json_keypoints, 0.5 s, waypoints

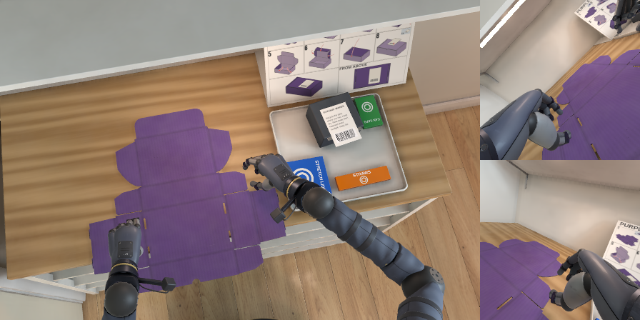R 612 -87 880, 26 47 -84, 91 19 38, 20, tips 15 22 124, 16 70 125, 6 44 74, -10 41 66, -22 39 60. L 536 230 873, 38 0 -92, -91 20 -37, 20, tips 15 -22 125, 16 -71 126, 6 -44 75, -10 -40 66, -22 -39 60. Base. Camera 253 39 2115, 31 -9 -95, -25 -97 1
{"right": {"points": [581.4, -143.8, 981.3, 594.5, -91.2, 872.4, 630.2, -83.8, 887.5], "thumb": [15.1, 22.3, 124.1], "index": [15.6, 69.9, 125.1], "middle": [6.2, 43.8, 74.2], "ring": [-9.6, 40.5, 66.2], "little": [-21.5, 38.7, 59.5]}, "left": {"points": [490.5, 230.5, 984.4, 517.9, 234.0, 865.9, 554.5, 226.0, 881.0], "thumb": [15.4, -21.7, 124.7], "index": [15.6, -70.7, 125.9], "middle": [6.1, -43.6, 74.7], "ring": [-10.2, -40.3, 66.3], "little": [-21.6, -39.3, 59.7]}, "base": [0.0, 0.0, 0.000]}

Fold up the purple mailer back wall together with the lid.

{"right": {"points": [629.5, -181.0, 953.7, 633.4, -96.7, 866.2, 670.1, -94.8, 878.2], "thumb": [14.6, 22.9, 124.8], "index": [15.1, 70.0, 125.7], "middle": [6.2, 43.7, 73.5], "ring": [-9.8, 39.9, 66.1], "little": [-21.4, 39.1, 58.5]}, "left": {"points": [451.6, 193.5, 974.2, 475.4, 195.0, 855.0, 506.0, 175.3, 867.0], "thumb": [15.3, -24.1, 124.2], "index": [14.6, -70.1, 125.8], "middle": [6.0, -43.6, 74.1], "ring": [-10.3, -40.4, 65.9], "little": [-20.8, -39.5, 59.8]}}
